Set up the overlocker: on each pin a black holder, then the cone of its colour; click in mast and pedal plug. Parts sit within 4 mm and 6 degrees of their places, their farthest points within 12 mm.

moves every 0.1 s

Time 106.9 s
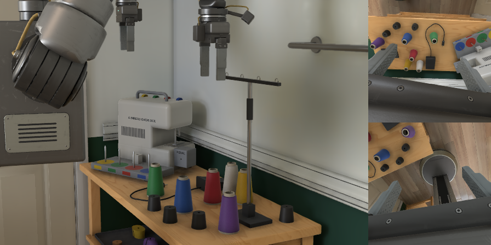C510 R516530576500600500526500403110e484441516 L457517666500600500474500597110e392444665

L500500500500500500460
R500496500 L500504500500501500460
R500489500 L501511501499503499460
R500477500 L499524502496504496460
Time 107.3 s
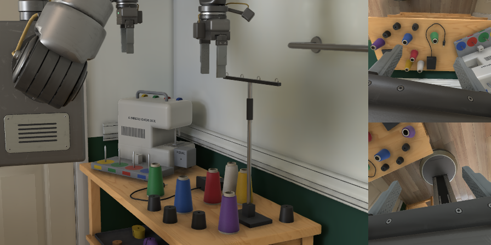C510 R517527576500600500526500403110e483440516 L457519666501600499476501597086e392445666

R500465500 L495537503492504492470
R499456501 L492547502489504489500
R498452501 L491551499487504486500
R498459501 L496553495488505485500
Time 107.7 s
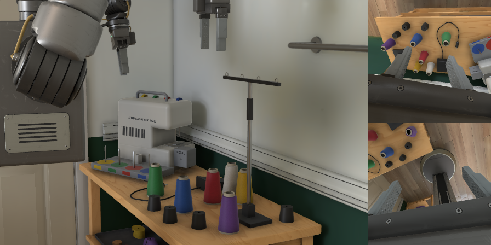C510 R516511577500600500526500403110e477436515 L455537666516597484483519597063e382465682

R500471499 L504554491489507484500
R501484499 L513554486492511485500
R502493499 L521553481494514486500
L525550479498516487500
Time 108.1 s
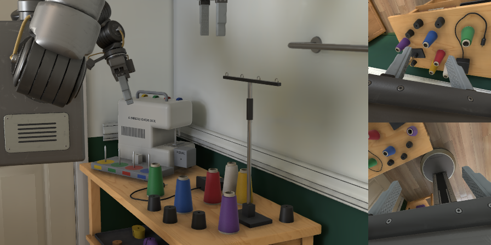C510 R516504577500600500526500403110e474435515 L460558661530590470503531595063e377496695

L527548477500518489500
L528544475501519491500
L528542473502519492500
L528538472503519494500
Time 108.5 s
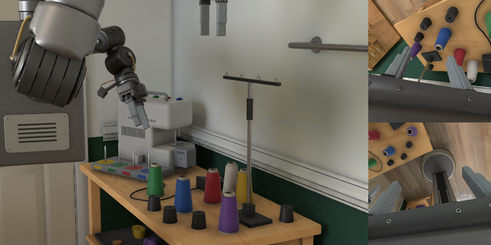C510 R516505577500600500526500403110e474435515 L471575651533587463530528591063e390515701

L527536471504520495500e555564504
L525532469504521497500e555549500
L523529468504521498500e553532497
R500500498 L520526467504521499500e554525494
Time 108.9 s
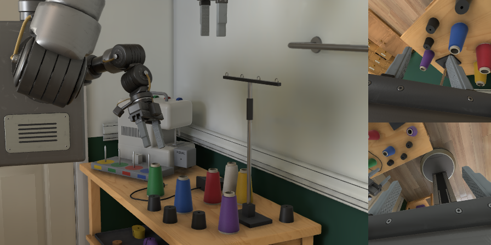C510 R516505577500600500526500403110e474435515 L480587639525587458555522580063e410536701

L518524468504521499500e551519492
L516523469504521499500e550513490
L515521471504520499500e549507488
L513518472505520499500e547502488
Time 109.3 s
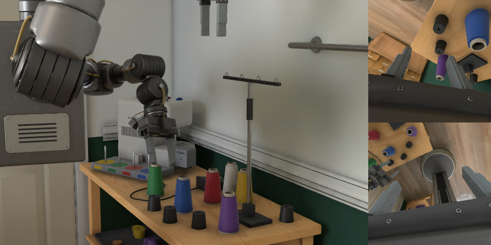C510 R516505577500600500526500403110e474435515 L486596627515589458576518563063e430542697

L512516473506520499500e547496487
L511514475507520498500e545493486
L511512478508520498500e545490484
L510511481509519497500e543486483
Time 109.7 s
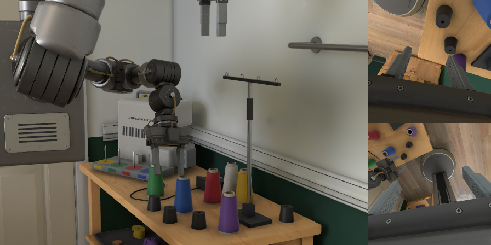C510 R516505576500600500526500403110e474435515 L490602618506593464590510542063e447539692

L511510484510518497500e542483482
L511509486511518496500e541478481
L511509488512518496500e541477478
L511508491513517496500e539474477
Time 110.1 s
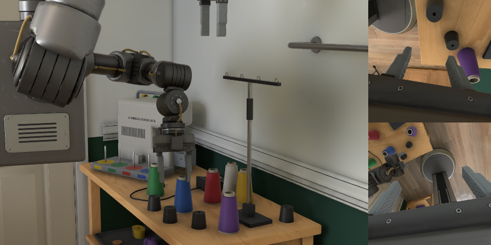C510 R516505576500600500526500403110e474435515 L494605613504597476598501520063e463532684

L512508493513516496500e539473472
L513507495513516496500e537473470
L513507496514516496500e537471466
L513507497514516497500e535472463
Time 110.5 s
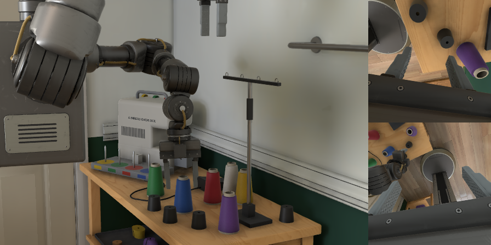C510 R516505576500600500526500403110e474435515 L499608611506600493600494498063e477522672

L513507499515515497500e533473461
L513508499515515497500e530479460
L513509500515515497500e528482457
L513510501515515498500e525491457
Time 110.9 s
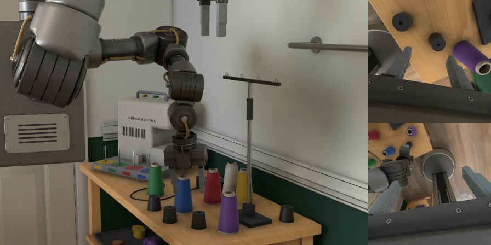C510 R516505576500600500526500403110e474435515 L504612611510599511597493477063e489513657

L515510502515515499500e522498459
L513512502514514499500e518506464
L512514502513514500500e516506464
L508515502511512500500e513504468
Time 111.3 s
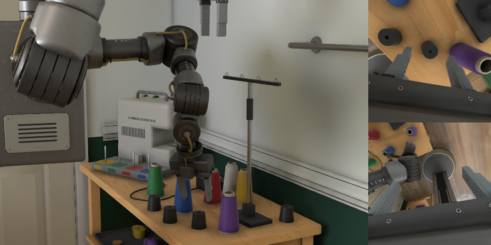C510 R516505576500600500526500403110e474435515 L509617612514595527591498458063e496514642

L505515502507508500500e509503476
L502511501503504500500e505503486
L501506500501502500500
L500501500
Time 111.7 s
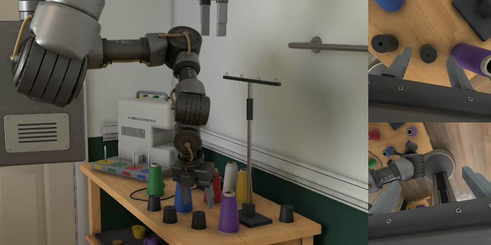C510 R516505576500600500526500403110e474435515 L510620612516594530588500452063e499514636

hold
hold
L500504500
L500510500
L500518500
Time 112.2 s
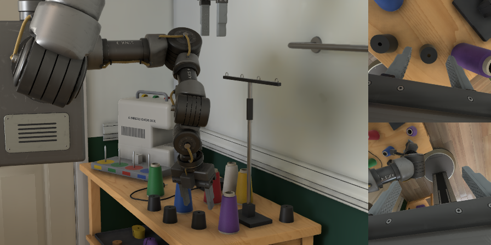C510 R516505576500600500526500403110e474435515 L510622612516594530588500452063e499516636

L500522500
L500521500
L500515500
L500508500
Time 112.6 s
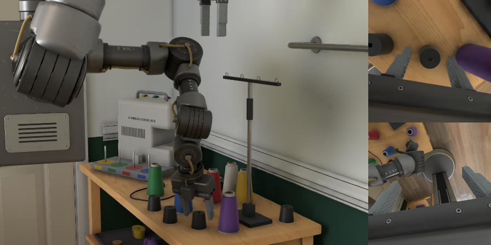C510 R516505576500600500526500403110e474435515 L510629612516594530588500452063e499522635

hold
hold
L500500500500500500470
hold
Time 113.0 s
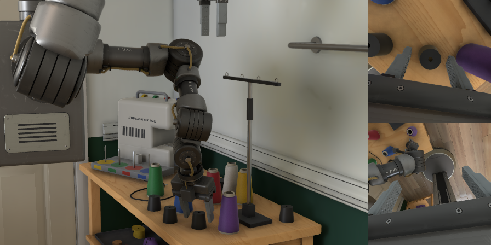C510 R516505576500600500526500403110e474435515 L510630612516594530588500452059e499523635

hold
hold
hold
hold
L500499500500500500495
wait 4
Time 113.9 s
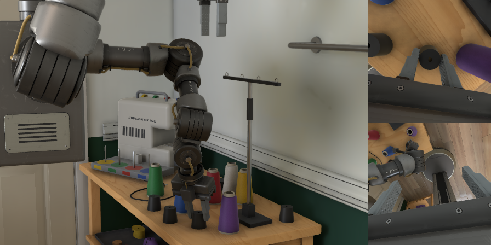C510 R516505576500600500526500403110e474435515 L510630612516594530588500452037e499523635

hold
L499493500
L498484501500499500500
L491473508500495500500
L482466517500492500500
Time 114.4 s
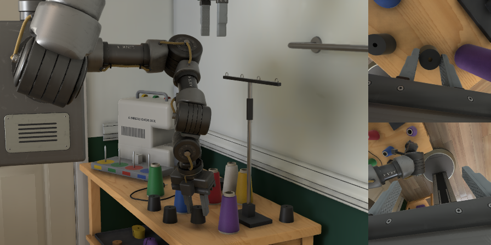C510 R516505576500600500526500403110e474435515 L509625613516594530589500454037e498519636

L471466528500490500500e489470526
L463471537500490500500e485472531
L459478542500490501500
L458482544500490501500
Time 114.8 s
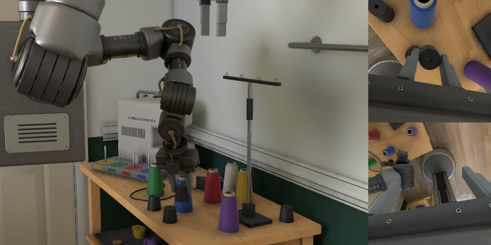C510 R516505576500600500526500403110e474435515 L497613626512594532594499466037e493508648

L459486547501490501500
L460488548501490500500
L462491548500491500500
L462493550500491500500e455493551
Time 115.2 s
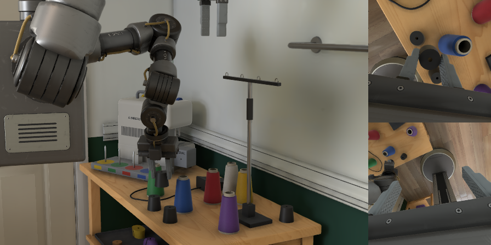C510 R516505576500600500526500403110e474435515 L482609644508594533598500478037e481505666

L464495553500491501500
L467496553500491501500
L470497554500491500500
L472498556501491500500
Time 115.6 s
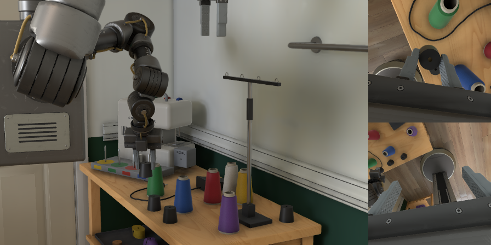C510 R516505576500600500526500403110e474435515 L469607664503594533600500490037e458504687

L474499557501491500500e423503537
L477499558501491500500e422508530
L479499559501491500500e421516524
L480499559501491500500e428518516
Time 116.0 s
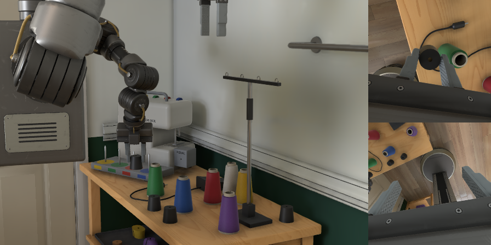C510 R516505576500600500526500403110e474435515 L460607687499594534600500502037e428507700

L481498559501491500500e438518509
L482496559501491500500e446518505
L482495559501491500500
L481493560501490500500
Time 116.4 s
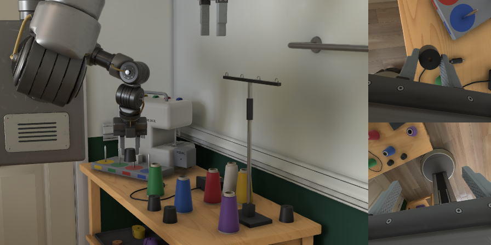C510 R516504577500600500526500403110e474435515 L453606709495594533599500514037e406514703

L481492559501490500500
L480490558501491500500
L478488557501491500500
L476488556501490500500
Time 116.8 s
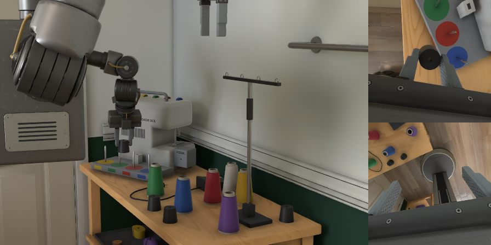C510 R516505576500600500526500403110e474435515 L445603732491594532596501527037e396517702

L474487555501490500500
L472488555501490500500
L470489554501490500500
L470492552501489500500
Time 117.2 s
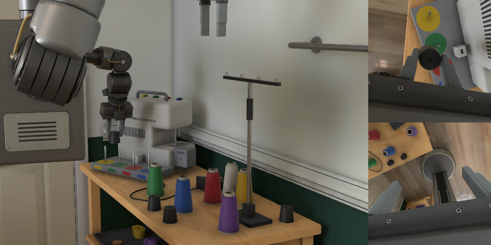C510 R516505576500600500526500403110e474435515 L434599753487594530592500539037e395518702

L471499547501489500500
L475506539502490501500
L483512526502493501500
L494514514501495500500
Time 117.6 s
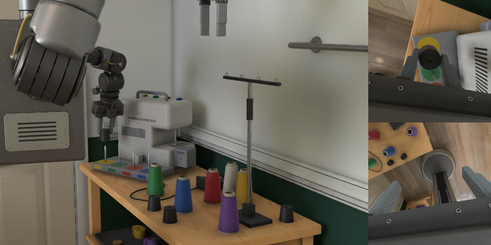C510 R516505577500600500526500403110e474435515 L424601768482594529586501551037e401517702

L500510505501498500500
hold
L501500499
hold
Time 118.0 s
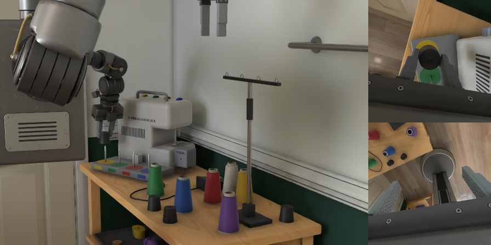C510 R516505576500600500526500403110e474435515 L424603769482594529585500552037e403518703

hold
hold
L501505499
L501510499
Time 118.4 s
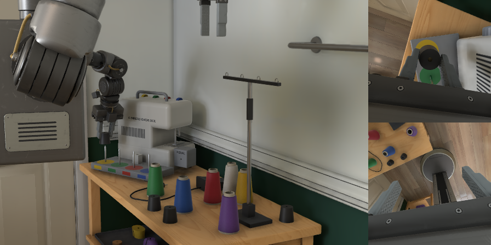C510 R516505576500600500526500403110e474435515 L424604769482594529585500552037e403518703

L501513499e504508499
L501513499e503509500
L501518500
L500523500
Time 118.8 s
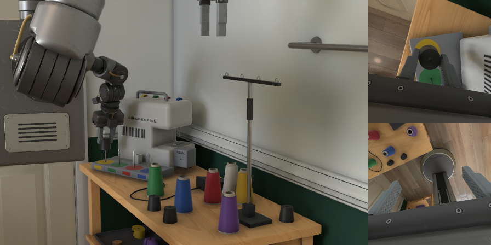C510 R516505576500600500526500403110e474435515 L424611769482594529585500553037e405521703

L500528499
L500529499
L500524499
L500517500500500500527
